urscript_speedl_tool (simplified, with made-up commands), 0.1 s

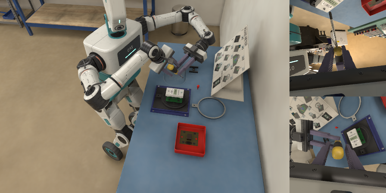R 112 786 883, 46 80 38, -61 60 -52, 50. L 136 817 904, -71 35 -61, 65 0 -76, 26. Base. Camera 1057, -4 75 67, 100 5 0

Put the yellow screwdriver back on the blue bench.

right: speedl(in_tool([0.001, 0.003, -0.149, 0.00, 0.00, 0.00]), a=5)
right: rq_move(156)
left: speedl(in_tool([0.000, 0.000, 0.000, 0.00, 0.00, 0.00]), a=5)
left: rq_move(255)
set_base([0.000, 0.000, 0.00])
